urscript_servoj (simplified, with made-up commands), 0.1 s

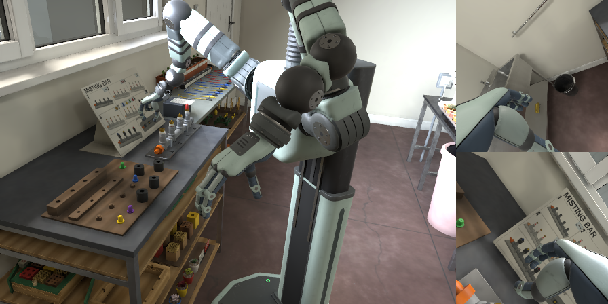R joints 134 24 -68 120 -47 21 -19, 322 -558 149, 3 -3 -100, 81 -58 4, 32, tips 12 17 105, 20 61 106, 5 62 105, -8 34 55. L joints 160 -14 -62 125 -56 -16 -18, 408 352 344, 0 0 -100, -100 0 0, 81, tips 13 10 103, 18 -89 104, 3 -89 105, -11 -90 102. Torso joints 710. Base. Camera 631 789 662, -40 -81 -43, -91 42 5
right: servoj([2.3460, 0.4255, -1.1832, 2.0906, -0.8247, 0.3642, -0.3324])
right: rq_move(155)
right: set_thumb([0.012, 0.017, 0.105])
right: set_index([0.020, 0.061, 0.106])
right: set_middle([0.005, 0.062, 0.105])
right: set_ring([-0.008, 0.034, 0.055])
left: servoj([2.7938, -0.2458, -1.0739, 2.1841, -0.9810, -0.2733, -0.3080])
left: rq_move(0)
left: set_thumb([0.013, 0.010, 0.103])
left: set_index([0.018, -0.089, 0.104])
left: set_middle([0.003, -0.089, 0.105])
left: set_ring([-0.011, -0.090, 0.102])
set_torso([0.710])
set_base([0.000, 0.000, 0.0000])

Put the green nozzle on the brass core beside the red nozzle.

right: servoj([2.2942, 0.3442, -1.0556, 2.0953, -0.7669, 0.4043, -0.2748])
right: set_thumb([0.013, 0.017, 0.105])
left: servoj([2.7938, -0.2450, -1.0740, 2.1836, -0.9813, -0.2738, -0.3082])
set_base([0.000, 0.000, 0.0002])
